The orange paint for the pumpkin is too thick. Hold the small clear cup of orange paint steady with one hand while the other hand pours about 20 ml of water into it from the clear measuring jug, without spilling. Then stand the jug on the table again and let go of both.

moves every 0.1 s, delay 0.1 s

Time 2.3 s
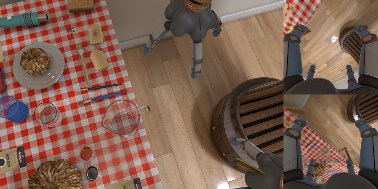C573 R533667343500600500529500404195t500390679i609500679m500609679r391500679e602601421 L573671244500600500471500596195t500610679i610500679m500390679r390500679e662607189

R501499500 L501499500
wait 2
Re497503499 Le497503499
R502498500e496505500 Le497506499
Re495507500 Le496508498
Re494507500 L501498499e495508498
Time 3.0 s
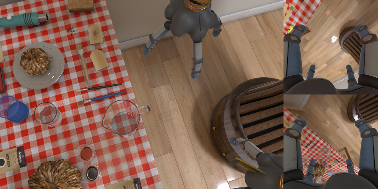C573 R533667343500600500529500404195t500390679i609500679m500609679r391500679e601603422 L573671244500600500471500596195t500610679i610500679m500390679r390500679e662609189

Re494509499 Le495509498
Re494510499 Le494510498
Re493511500 Le493511497
Re492512500 Le493513497
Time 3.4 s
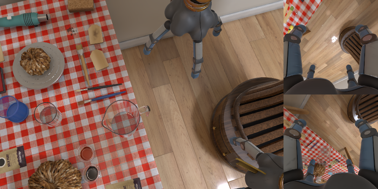C573 R533666343500600500529500404195t500390679i609500679m500609679r391500679e600608423 L573671243500600500471500596195t500610679i610500679m500390679r390500679e660614187

Re492512500 L501499500e492514498
Re492513500 Le492514498
Re491513499 Le492514497
R501499499e491513499 Le492514497
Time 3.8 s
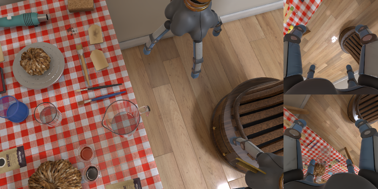C573 R533666343500600500529500404195t500390679i609500679m500609679r391500679e597614423 L573670244500600500471500596195t500610679i610500679m500390679r390500679e658621186

Re491513499 Le491514498
Re491513499 Le491514498
Re491513499 Le491514498
Re491512499 Le491513498
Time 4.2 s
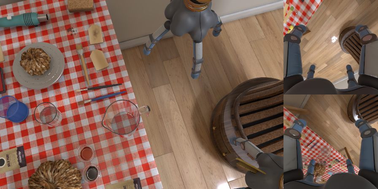C573 R533666343500600500529500404195t500390679i609500679m500609679r391500679e594620424 L573670243500600500471500596195t500610679i610500679m500390679r390500679e655627185

Re491512499 Le491513498
Re491512499 Le491513498
Re491512499 Le490513498
Re491512499 Le490512498
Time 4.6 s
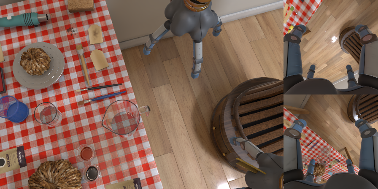C573 R533666343500600500529500404195t500390679i609500679m500609679r391500679e592624424 L573670243500600500471500596195t500610679i610500679m500390679r390500679e653632184

R501500500e491512499 Le490512498
Re491510498 Le491511498
Re493508498 L502500500e492508498
Re494506498 Le493504497
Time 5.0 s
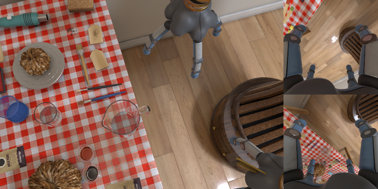C573 R533666343500600500529500404195t500390679i609500679m500609679r391500679e589630424 L573670244500600500471500596195t500610679i610500679m500390679r390500679e649638183

Re495505498 Le494502497
hold
R501500500e497502498 L501501500e497500498
Re497502499 Le497500498
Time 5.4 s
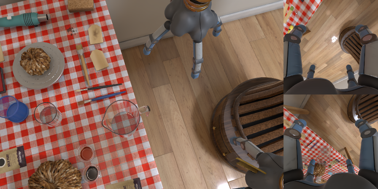C573 R533666343500600500529500404195t500390679i609500679m500609679r391500679e588632424 L573670244500600500471500596195t500610679i610500679m500390679r390500679e647639181

hold
hold
hold
hold
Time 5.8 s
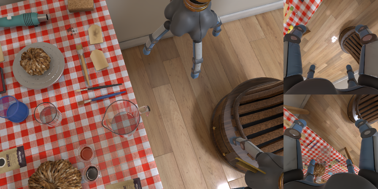C573 R533666343500600500529500404195t500390679i609500679m500609679r391500679e587632424 L573671244500600500471500596195t500610679i610500679m500390679r390500679e647639181

R502499499500503501500t500505500i495500500m500495500r505500500e498497501 L500499500t500494500i494500500m500506500r506500500e498494497
R501498498499506502500t500511500i489500500m500489500r511500500e498494504 L499498500499501501500t500489500i489500500m500511500r511500500e496489493
R501497497498510504500t500511500i489500500m500489500r511500500e499492507 L497497500499502502500t500489500i488500500m500512500r512500500e494486492
R501497495497514505500t500509500i489500500m500489500r511500500e500492508 L495497500499502503500t500491500i489500500m500511500r511500500e493486492
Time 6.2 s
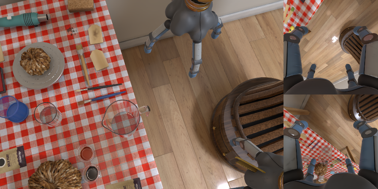C573 R532666342497600499520499402180t500400679i600500679m500600679r400500679e587630426 L572670244499600499473501596179t500600679i599500679m500400679r400500679e645635179

R501496495497516506500t500506500i489500500m500489500r511500500e502499504 L492495500498502504500t500494500i489500500m500511500r511500500e491484493
R501496495496517506500t500505500i489500500m500489500r511500500e506508499 L490495501498503504500t500495500i489500500m500511500r511500500e489482493
R501496494495518506500t500506500i489500500m500489500r511500500e508512497 L488494501497504505500t500495500i489500500m500511500r511500500e488476491
R501496494495518506500t500507500i489500500m500489500r511500500 L487494501497504505500t500493500i489500500m500511500r511500500e487471489
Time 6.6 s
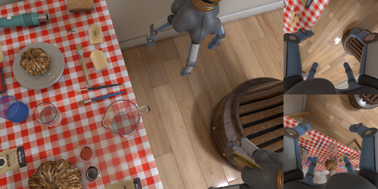C573 R532665340489599496498495400162t500407679i588500679m500588679r412500679e589631427 L568669244494600496476503597161t500593679i588500679m500412679r412500679e643630176

R501496494495517506500t500508500i489500500m500489500r511500500 L487493502497504505500t500492500i489500500m500511500r511500500e487470490
R501496494495517506500t500508500i489500500m500489500r511500500 L487493501497504505500t500491500i489500500m500511500r511500500e489478494
R501495494494517506500t500508500i489500500m500489500r511500500 L487493501497504506500t500491500i488500500m500512500r512500500
R501495495493517505500t500509500i489500500m500489500r511500500 L487494501497505506500t500491500i488500500m500512500r512500500
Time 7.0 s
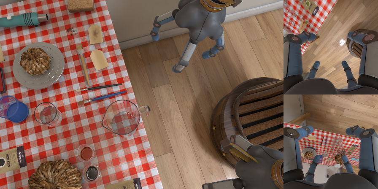C573 R531663337477597492469485406137t500418679i574500679m500574679r426500679e594639425 L560666244485598491482507598135t500582679i574500679m500426679r426500679e636617173

R501496495493517505500t500509500i488500500m500488500r512500500 L487494501497505506500t500491500i488500500m500512500r512500500
R501497494493517505500t500509500i488500500m500488500r512500500 L487494501497504505500t500491500i488500500m500512500r512500500
R501496494492516505500t500509500i488500500m500488500r512500500 L487493501497504505500t500491500i489500500m500511500r511500500
R501496494492516505500t500511500i487500500m500487500r513500500 L487493501497504506500t500489500i495500500m500505500r505500500e493491501
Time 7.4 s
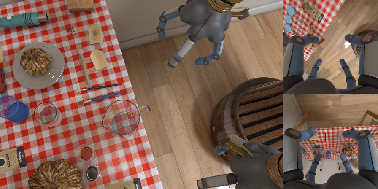C573 R531661335468594488448471419112t500429679i560500679m500560679r440500679e599646422 L554663245477596487488510599110t500571679i560500679m500440679r440500679e633614173

R501496495492516505500t500512500i487500500m500487500r513500500 L488494502497504506500t500488500i496500500m500504500r504500500e494491500
R501496494491516505500t500512500i487500500m500487500r513500500 L488494502497504506500t500488500
R501496495491516504500t500513500i487500500m500487500r513500500 L487493501497504506500t500499499i494500499m500506499r506500499
R501496495490516504500t500513500i494500500m500494500r506500500 L487493501497504506500t500498500i499500500m500501500r501500500
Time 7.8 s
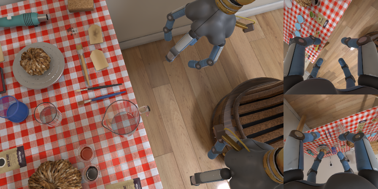C573 R530660332458590485432458439082t500444679i545500679m500545679r455500679e605654417 L547660245468593484493514599093t500558679i556500679m500444679r444500679e631611174

R501496494490516504500t500513499i494500499m500494499r506500499 L487494501496505505500t500498499i498500499m500502499r502500499
R501497494490515504500t500513499 L487494501496505505500t500494499i498500499m500502499r502500499
R501497494489515504500t500502499i494500498m500494498r506500498e517516487 L487493501497504506500t500497500i501500500m500499500r499500500
R501496495489515504500t500501500i498500500m500498500r502500500e518516487 L487493501497504506500e497501503
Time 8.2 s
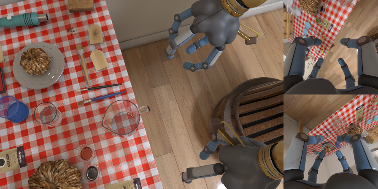C573 R530658330450584481423447464061t500458678i539500678m500539678r460500678e613662411 L540658246460590482499519598088t500555678i553500678m500447678r447500678e628608174

R501495494488514504500t500500501i501500500m500501500r499500500e518516484 L487494501497504506500
R500496494488514504500t500504500i499500500m500499500r501500500e519517482 L487494501497504506500
R500497495488514504500t500501500i500500501m500500501r500500501e520517481 L487494501497504506500
R501497495487514504500t500501500i499500500m500499500r501500500e522516480 L487494502496505505500
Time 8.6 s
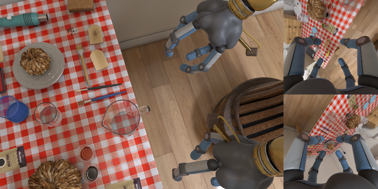C573 R529657327441578478421439492060t500459679i538500678m500538678r462500678e621669404 L534655246452585480503524597090t500555679i555500679m500445679r445500679e627608175

R501496494487514503500t500502499i497500499m500497499r503500499e523516478 L487493502496505505500
R501496495487513503500t500502500i501500500m500501500r499500500e523515476 L487493502497504506500
R501496495486513503500t500502499i497500499m500497499r503500499e525515475 L488494501497504506500
R501496494486513503500 L487494501497504506500
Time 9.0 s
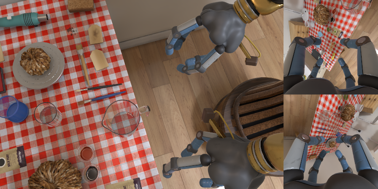C573 R529655325434571476425437521057t500461678i538500678m500538678r462500678e632676394 L527653247444580479507530595090t500555679i555500679m500445679r445500679e625605176

R501497494486512503500 L487493501497504506500
R501497495485512503500 L487494501497505505500
R501496494485511503500 L487493501497504505500
R501496494485511503500 L487493501497504506500
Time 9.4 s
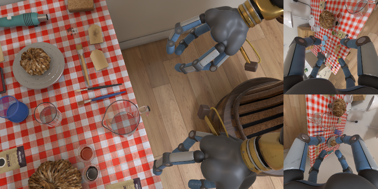C573 R528653322427563473433443547054t500461678i535500678m500535678r465500678e646681378 L521650247437575479511535593090t500555679i555500679m500445679r445500679e624604176

R500496495484511502500 L487494502496505506500e497495501
R500496495484511502500e533501449 L487494501496505506500e497494500
R501497495484510502500e533498450 L487494502497504506500e497496501
R501498495484510502500e531496454 L487494502497504506500
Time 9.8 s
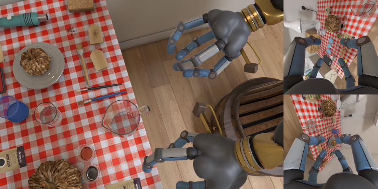C573 R528651320421554470444456570054t500461678i535500678m500535678r465500678e660682356 L514647248430568480513541590090t500555679i555500679m500445679r445500679e623601176

R501497495484510502500e528494459 L486493502497504505500
R501497495483509502500 L487493502497504505500
R500497495483508502500 L487493502497505506500
R500497496483508502500 L487494501496505506500
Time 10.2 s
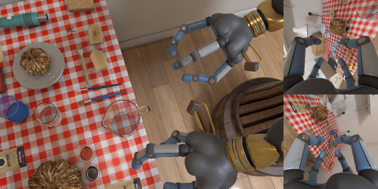C573 R527650317416545469455475586054t500461678i535500678m500535678r465500678e672679339 L508645248423561481516546587090t500555679i555500679m500445679r445500679e622600177

R500496496483508502500 L486494501496504506500
R501496495482507502500 L486493502497504506500e497497502
R501497495482507502500 L487493502497505505500e498497501
R500497496482507501500 L487494502497505505500e498497501
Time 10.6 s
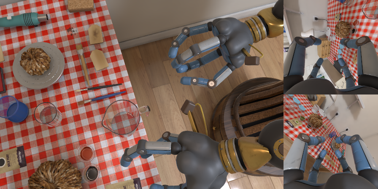C573 R527648315412534468465498594054t500461678i535500678m500535678r465500678e680673327 L501642248418554483517552583090t500555679i555500679m500445679r445500679e621599177

R500497496482506501500 L487494502497504506500e498499502
R500497496482505502500 L487494503497504506500e498499502
R500497496481505502500 L487494503497504505500
R500496496481504501500 L486493502496505505500
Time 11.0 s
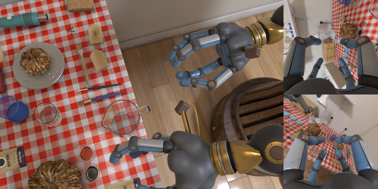C573 R526647312409524467473524593054t500461678i535500678m500535678r465500678e686668319 L494639249413547486518557580090t500555679i555500679m500445679r445500679e620598178

R500497496481504501500 L486493502496505506500
R500497495481503501500 L487494502497504506500
R500497495481503501500 L488495503497504505500e497498502
R500496496482503501500 L489495502497504505500
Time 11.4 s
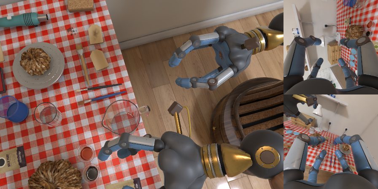C573 R526645309407513466477550583054t500461678i535500678m500535678r465500678e690665314 L488637249409539489518563575090t500555679i555500679m500445679r445500679e620598178

R500497497482502501500 L491495502498503504500
R500497497483501501500 L493495502498502503500
R500498498487501501500 L495496502498502502500
R500499499492500501500
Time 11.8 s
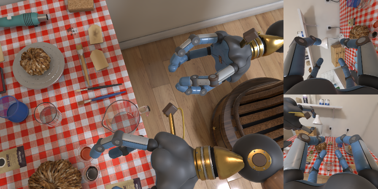C573 R525644308406504466478568569054t500461678i535500678m500535678r465500678e692663312 L484635250407535492518566573090t500555679i555500679m500445679r445500679e619598179

L500498501500501501500
R501498501499500500500
hold
R501499501
